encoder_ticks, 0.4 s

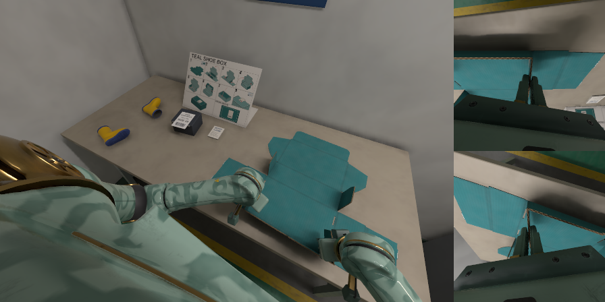R joints 23 30 -55 115 47 -106 58, 388 -132 871, 38 1 -92, -52 83 -21, 6. L joints 16 25 -47 116 45 -112 76, 380 134 874, 37 1 -93, 18 98 8, 6. Torso joints 422. Base. Head 35 50. Camera 103 45 1455, 53 37 -77, 57 -82 0
2305,2388,1420,3355,2585,847,2710,6,2226,2331,1515,3369,2564,776,2914,6,422,0,0,2048,2446,2616

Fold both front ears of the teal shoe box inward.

2205,2385,1543,3379,2555,855,2961,38,2138,2334,1575,3416,2518,788,3051,64,422,0,0,2048,2446,2616
